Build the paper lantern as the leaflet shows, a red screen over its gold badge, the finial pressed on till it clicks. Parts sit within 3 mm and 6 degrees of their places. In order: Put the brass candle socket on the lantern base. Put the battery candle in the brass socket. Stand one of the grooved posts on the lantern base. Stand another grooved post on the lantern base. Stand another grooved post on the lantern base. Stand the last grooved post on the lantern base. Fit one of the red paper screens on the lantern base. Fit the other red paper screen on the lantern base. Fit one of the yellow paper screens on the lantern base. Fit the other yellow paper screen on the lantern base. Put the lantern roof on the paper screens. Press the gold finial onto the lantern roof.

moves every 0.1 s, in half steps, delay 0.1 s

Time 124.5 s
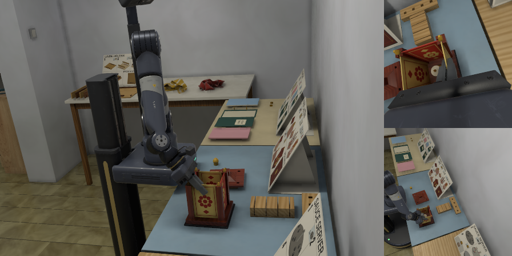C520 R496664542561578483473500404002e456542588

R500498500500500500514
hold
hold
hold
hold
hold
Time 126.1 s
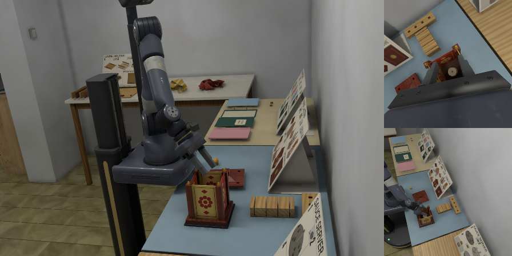C520 R501648552553578467447500415051e456533616

R530498562499536498500
R529506567502536499500
R528512568503536498500
R524518566504534499500
R522522567506532501500
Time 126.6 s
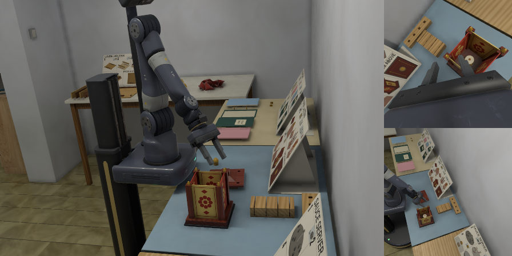C520 R509649570539578451421501439051e452532629

R522528570507532503500
R519532574505534504500
R517534574504536502500
R516536576504536502500
R516536579504536502500
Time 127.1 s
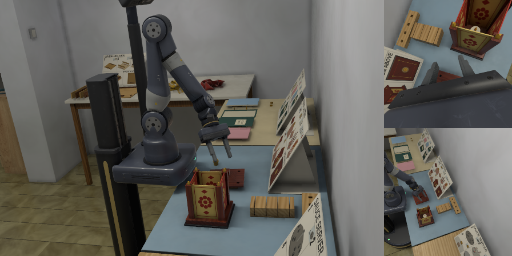C520 R513657589519581444405501468051e464533627

R514536580504536502500
R511538582501536502500
R510536578500536500500
R508534572500532500500
R506528561500526500500
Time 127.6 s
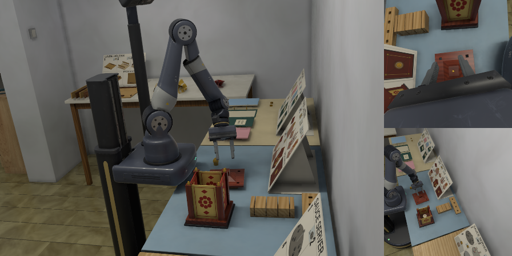C520 R516666611498580440400499502051e487539637

R505520545499520498500
R503514529502514499500
R501506512502506499500
hold
hold
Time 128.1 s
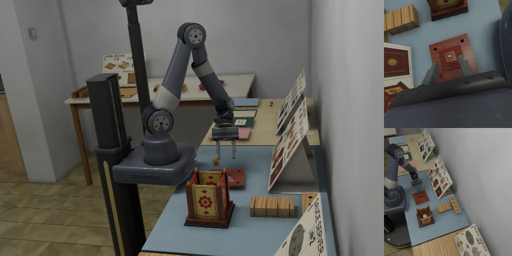C520 R517670620491580440401500516051e495544645

hold
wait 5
R493500483
R488506469
R489524466
R491542472
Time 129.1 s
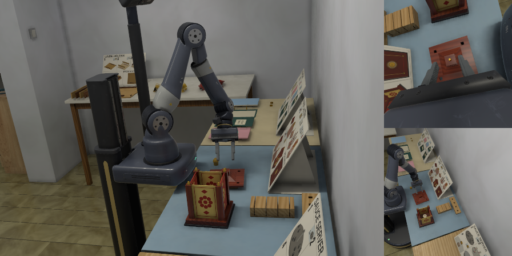C520 R516671617491580441401500515051e495544643

R493546483
R497538492
R499530498501500502500
R500522500
R499510498
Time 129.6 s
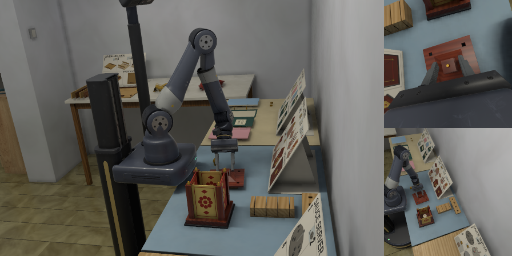C520 R515681613490580441401500515051e506551644

hold
R497500499
hold
hold
R499498498500500500460
R499498498500500500460
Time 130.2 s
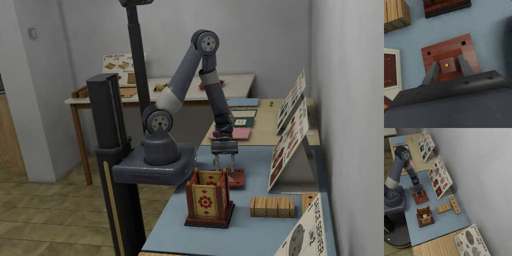C520 R515683613490580441401499515051e507552644

R499500498500500500460
R500500500500500500463
hold
hold
R499500498
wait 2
R498482497
R495460493
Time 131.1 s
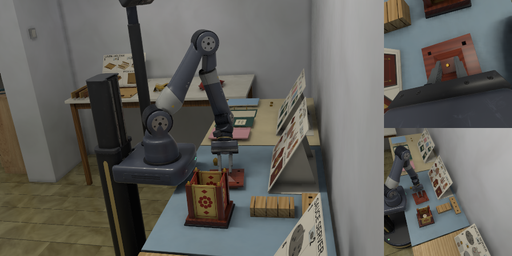C520 R515683613490580441401499515032e507552644

R486436483499504498500
R478420472497504499500
R468414461496504501500
R464416455496504501500
R460416450497504499500
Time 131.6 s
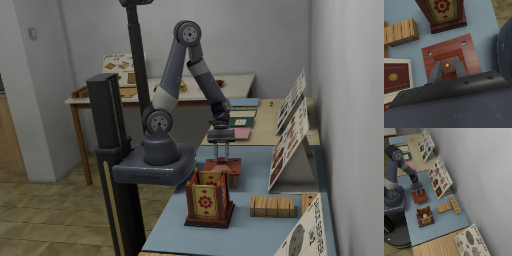C520 R511666608489579440402500518032e488540637

R459418448497504499500
R457422445496504501500
R452432441496504501500
R447444434497504499500
R443460428500506500500
